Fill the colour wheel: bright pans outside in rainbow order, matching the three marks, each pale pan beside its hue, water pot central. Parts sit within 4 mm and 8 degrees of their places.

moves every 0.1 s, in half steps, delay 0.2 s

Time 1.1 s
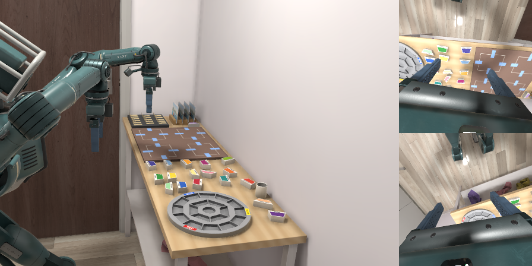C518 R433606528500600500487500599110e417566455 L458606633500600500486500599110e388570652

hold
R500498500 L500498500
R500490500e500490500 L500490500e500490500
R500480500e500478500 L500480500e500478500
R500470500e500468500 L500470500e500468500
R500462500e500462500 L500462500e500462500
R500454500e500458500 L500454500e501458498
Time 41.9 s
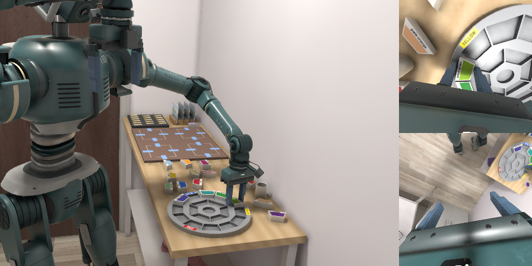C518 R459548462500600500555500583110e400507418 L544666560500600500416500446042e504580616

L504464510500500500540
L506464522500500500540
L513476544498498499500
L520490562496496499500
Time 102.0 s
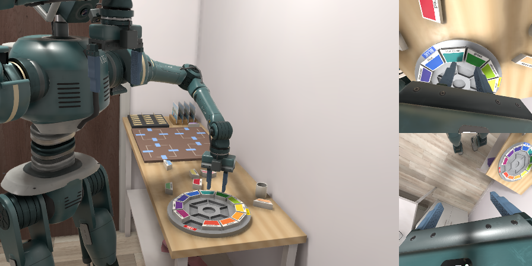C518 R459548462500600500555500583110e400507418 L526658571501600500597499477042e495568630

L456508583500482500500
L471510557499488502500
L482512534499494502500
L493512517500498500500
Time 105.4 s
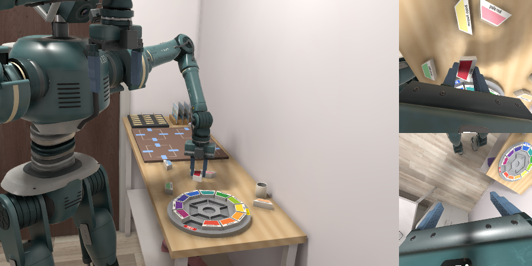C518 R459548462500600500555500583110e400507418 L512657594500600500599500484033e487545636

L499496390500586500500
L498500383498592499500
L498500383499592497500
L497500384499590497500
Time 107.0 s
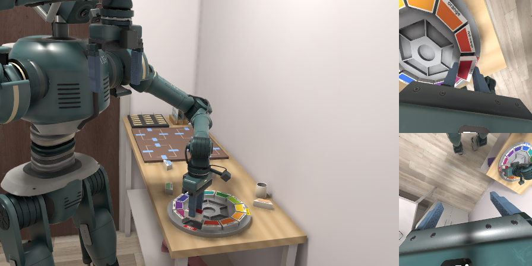C518 R459548462500600500555500583110e400507418 L510659524500600500454500411033e507596599

hold
hold
L500506500
L499514497
L499520497
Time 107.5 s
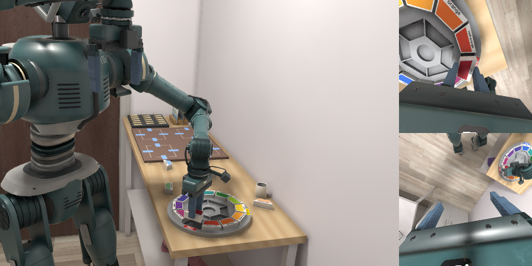C518 R459548462500600500555500583110e400507418 L510659524500600500454500411033e506596599

L500522500
L500520500
L500518500
L498514499
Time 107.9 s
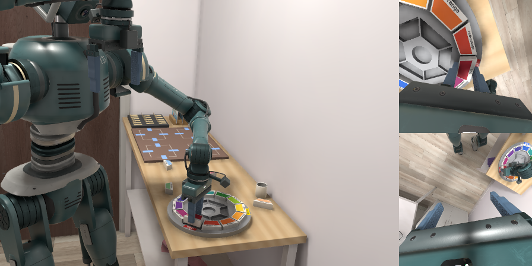C518 R459548462500600500555500583110e400507418 L510664524500600500454500411033e506598598

L500510500
hold
L500502500
hold
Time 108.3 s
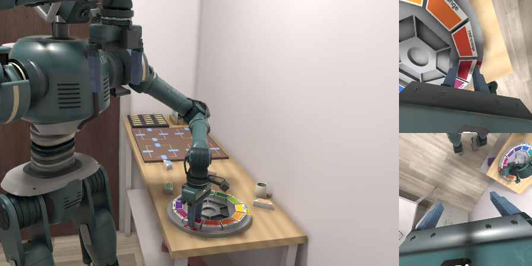C518 R459548462500600500555500583110e400507418 L509667524500600500454500411033e505599598

hold
L500502500500500500510
L500500500500500500509
hold
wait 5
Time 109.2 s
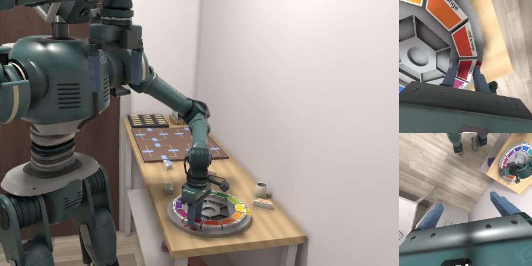C518 R459548462500600500555500583110e400507418 L509667524500600500454500411036e505599597

L500496500
L500488500
L500480500
L500474500
L498470506500504500493
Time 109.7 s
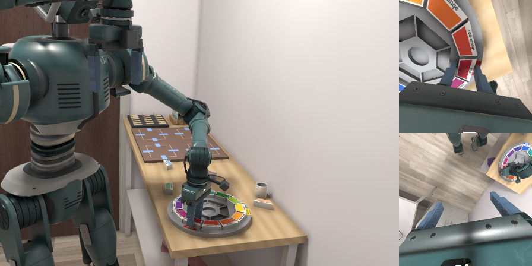C518 R459548462500600500555500583110e400507418 L509665524500600500454500411042e505598598

L493470519500510500500
L484478539500518500500
L476490559500528500500
L467500582500538500500
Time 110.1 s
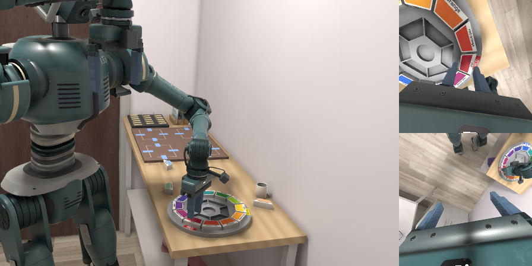C518 R459548462500600500555500583110e400507418 L509659526500600500451500413035e506596600

L461502603500546500500
L456500614500552500500
L452500619500554500500
L453500617500554500500
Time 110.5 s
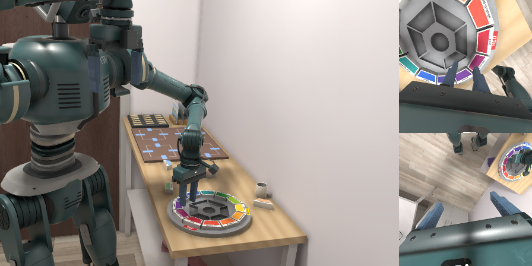C518 R459548462500600500555500583110e400507418 L502658543500600500429500430035e502586616

L453502617499554502500
L457504608499550502500
L465508592500542500500
L473510567500530500500
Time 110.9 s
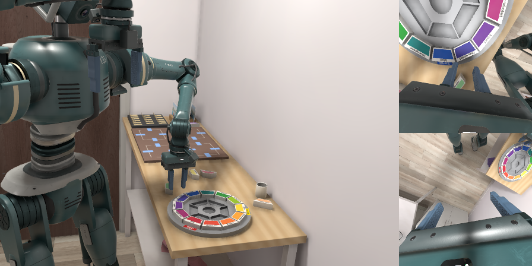C518 R459548462500600500555500583110e400507418 L492658569500600500407500464035e492564633

L481512542500520500500
L488512523500510500500
L494512509
L499512502
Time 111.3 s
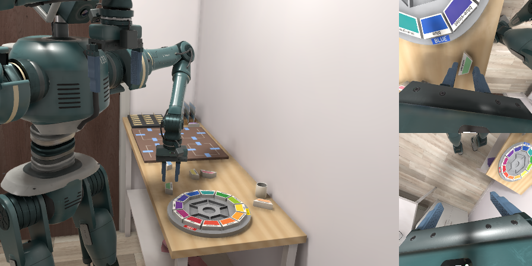C518 R459548462500600500555500583110e400507418 L486660584500600499401500489035e488551636

L500510500
L500506500
hold
hold
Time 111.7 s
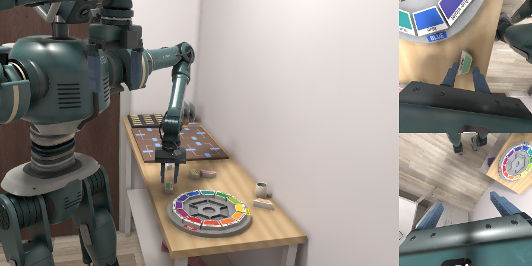C518 R459548462500600500555500583110e400507418 L485663585500600499401500490035e488552636

hold
L503510499
L503522499
L500526500
L500522500
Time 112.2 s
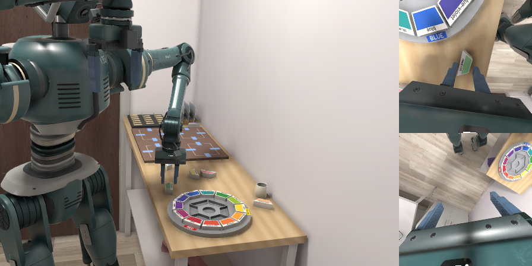C518 R459548462500600500555500583110e400507418 L485664585500600500401500490035e488553636

L500514500500502500500
L500508500500502500486
L500504500
L500502500
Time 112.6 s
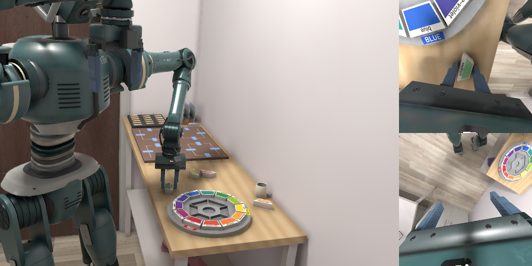C518 R459548462500600500555500583110e400507418 L485668585500600500400500490035e489558635

hold
hold
L500500500500500500495
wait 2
L500492500
L500482500
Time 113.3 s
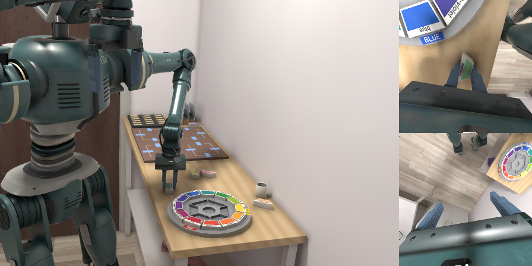C518 R459548462500600500555500583110e400507418 L485669585500600500400500491026e489558635

L500470500
L503462499500498500500
L511460494500492500500
L523462486502484501500
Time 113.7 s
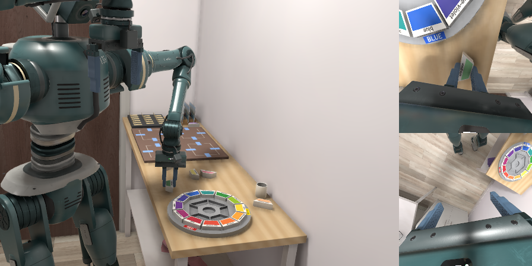C518 R459548462500600500555500583110e400507418 L485665585500600500400500491026e489555636

L544466472502472501500
L561472462500460500500
L582486451500446500500
L597496440500436500500
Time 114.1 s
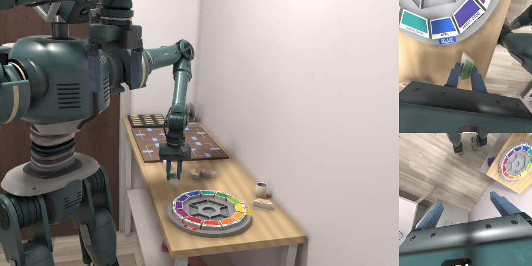C518 R459548462500600500555500583110e400507418 L491657582500600500402500478026e488551636

L603500436500432500500
L601502437501434498500
L586504446501442498500e536560458
L571508457500452500500e531546461
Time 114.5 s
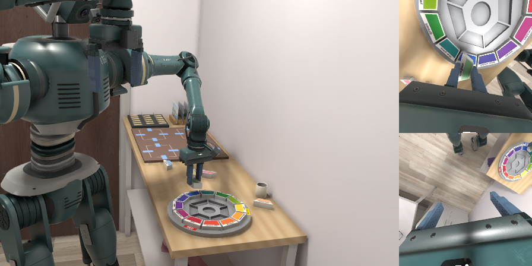C518 R459548462500600500555500583110e400507418 L511655570499600500422499437026e493563632

L549510470500468500500e523530468
L529512481501482498500e513524479
L514512493501492498500
L504512500
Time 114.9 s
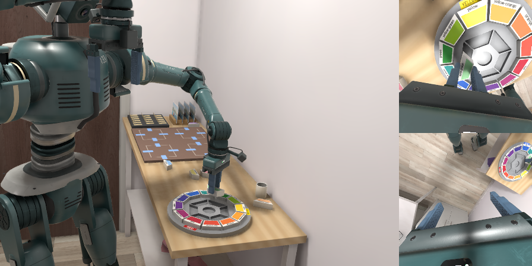C518 R459548462500600500555500583110e400507418 L526656560499600500450499413026e500574624

L500510500
L498508499500500500500
hold
hold
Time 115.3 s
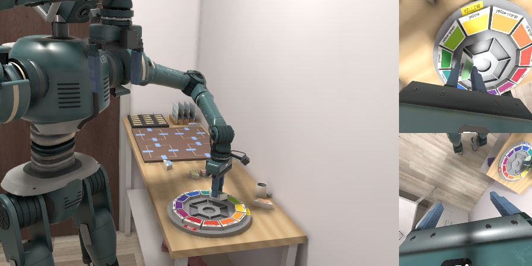C518 R459548462500600500555500583110e400507418 L528659559500600500453500412026e500576622

hold
L500506500
L500514500
L500520500
L501522498
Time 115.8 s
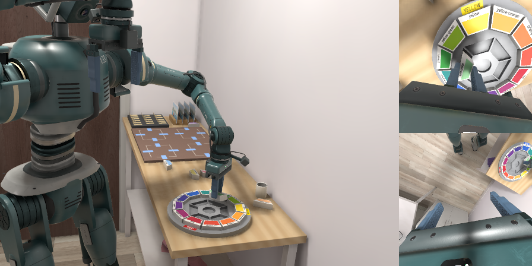C518 R459548462500600500555500583110e400507418 L528660559500600500453500412026e500577622

L501520498
L500518500
L500516500
L498512499
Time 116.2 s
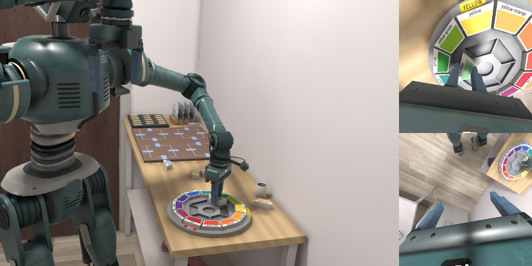C518 R459548462500600500555500583110e400507418 L528664558500600500453500412026e501579621

hold
hold
hold
L500502500500498500510
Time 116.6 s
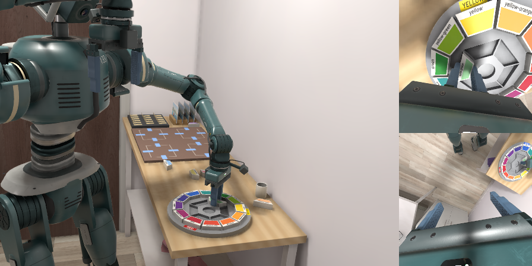C518 R459548462500600500555500583110e400507418 L528667558500600500453500412026e501580621

L500500500500498500509
hold
hold
L502498501
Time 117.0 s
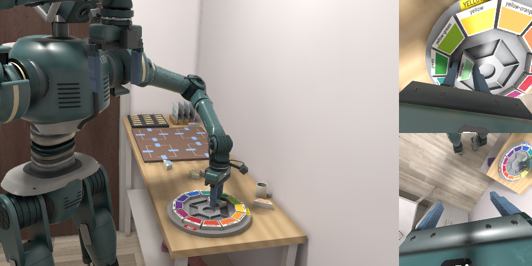C518 R459548462500600500555500583110e400507418 L528667558500600500454500411035e500580621

L502492501
L500484500
L500476500
L499470502
L499470513
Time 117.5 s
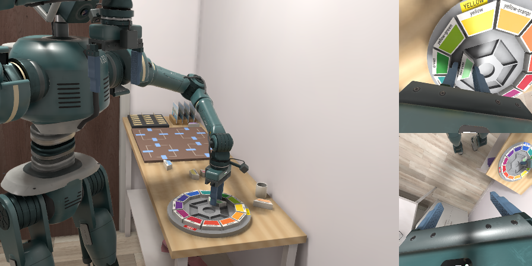C518 R459548462500600500555500583110e400507418 L528666559500600500454500411035e500579621

L498474527500498500500
L494484552500494500500
L492494574499492502500
L491500598499490502500
